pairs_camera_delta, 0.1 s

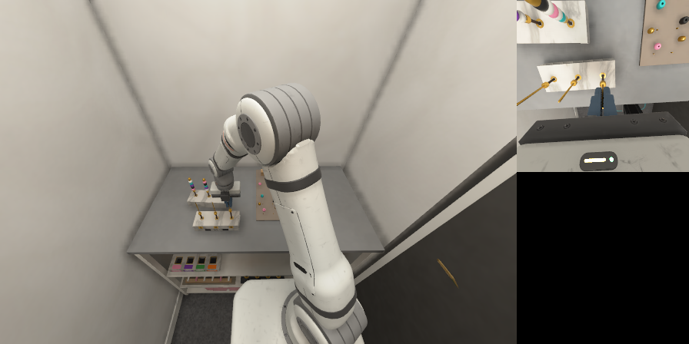R -126 137 741, 0 72 69, 100 -2 2, 3. Base. Camera 1617, 0 -72 -69

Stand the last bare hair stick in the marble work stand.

position x=+0 y=+13 z=+13 grip=-3 | base forward=+0 left=+0 turn_left=+0.0
